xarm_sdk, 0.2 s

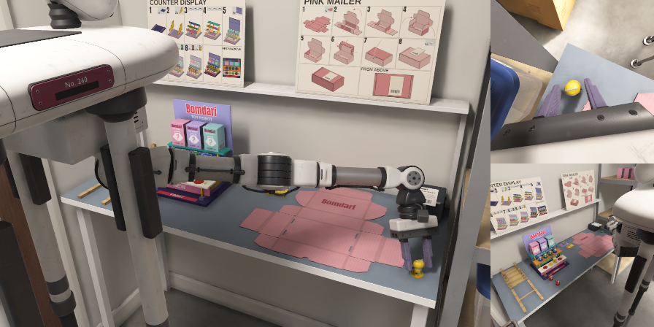R 589 -627 32, -37 -27 -89, -61 79 1, 45. Base. Camera -387 -659 737, 80 43 -41, 46 -89 -4
arm.set_servo_cartesian([589.5, -627.0, 32.1, 179.5, -27.1, -142.2])
arm.set_gripper_position(349)
base.move(0.0, 0.0, 0.0)

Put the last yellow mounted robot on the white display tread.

arm.set_servo_cartesian([589.3, -626.9, 33.2, 180.3, -26.9, -142.5])
arm.set_gripper_position(233)
base.move(-0.2, 0.0, 0.0)
